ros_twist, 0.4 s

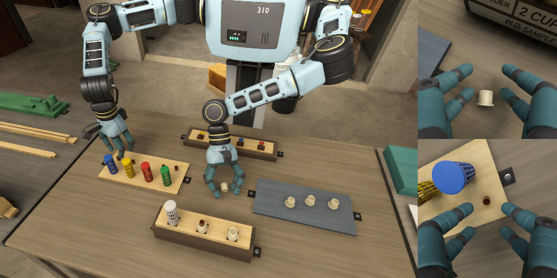R 501 -340 49, 0 0 -100, -39 -92 0, 34, tips 19 -25 131, 19 25 131, -19 25 131, -19 -25 131. L 562 19 30, 52 25 -81, 42 -91 -1, 36, tips 19 26 131, 19 -26 131, -19 -26 131, -19 26 131. Base. Camera 946 75 598, -70 -19 -69, -25 97 -1

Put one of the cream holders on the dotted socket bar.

right_twist: {linear: {x: 0.000, y: 0.000, z: 0.000}, angular: {x: 0.00, y: 0.00, z: 0.00}}
right_gripper: {position: 0.034}
right_thumb: {thumb_x: 0.000, thumb_y: 0.000, thumb_z: 0.000}
right_index: {index_x: 0.000, index_y: 0.000, index_z: 0.000}
right_middle: {middle_x: 0.000, middle_y: 0.000, middle_z: 0.000}
right_ring: {ring_x: 0.000, ring_y: 0.000, ring_z: 0.000}
left_twist: {linear: {x: 0.007, y: 0.003, z: -0.016}, angular: {x: -0.34, y: 0.73, z: 0.00}}
left_gripper: {position: 0.036}
left_thumb: {thumb_x: 0.000, thumb_y: 0.000, thumb_z: 0.000}
left_index: {index_x: 0.000, index_y: 0.000, index_z: 0.000}
left_middle: {middle_x: 0.000, middle_y: 0.000, middle_z: 0.000}
left_ring: {ring_x: 0.000, ring_y: 0.000, ring_z: 0.000}
cmd_vel: {linear: {x: 0.000, y: 0.000}, angular: {z: 0.000}}
